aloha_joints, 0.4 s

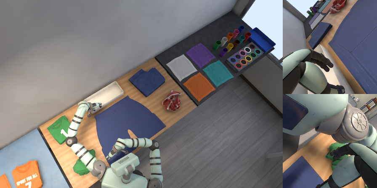R joints 113 12 -51 100 -98 96 124, 275 163 932, 0 0 -100, -79 61 0, 81, tips 13 -10 103, 18 89 104, 3 90 105. L joints 84 90 -42 74 137 -90 -3, 624 430 933, 0 0 -100, -79 61 0, 45, tips 13 -11 104, 18 -68 105, 4 -68 105. Torso joints 83. Base. Camera 137 -21 2662, 39 6 -92, 27 -96 5
[1.463, 1.570, -0.734, 1.294, 2.398, -1.566, -0.060, 0.55, 0.013, -0.011, 0.104, 0.018, -0.068, 0.105, 0.004, -0.068, 0.105, 1.981, 0.201, -0.887, 1.750, -1.704, 1.667, 2.162, 1.00, 0.013, -0.010, 0.103, 0.018, 0.089, 0.104, 0.003, 0.090, 0.105, 0.083, 0.000, 0.000, 0.000]

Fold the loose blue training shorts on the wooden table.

[1.463, 1.569, -0.734, 1.292, 2.398, -1.566, -0.061, 0.56, 0.013, -0.010, 0.104, 0.018, -0.067, 0.106, 0.004, -0.068, 0.105, 1.981, 0.201, -0.887, 1.749, -1.704, 1.667, 2.161, 1.00, 0.013, -0.010, 0.103, 0.018, 0.089, 0.104, 0.003, 0.090, 0.105, 0.083, -0.013, 0.035, -0.018]
